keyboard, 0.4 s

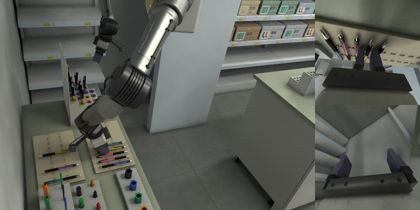R -229 728 1388, -31 95 0, -1 0 -100, 94. L -113 845 818, 32 94 13, -38 0 93, 17. Base. Camera 871, 7 59 80, 99 -12 0

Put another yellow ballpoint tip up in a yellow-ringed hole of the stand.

L> x17
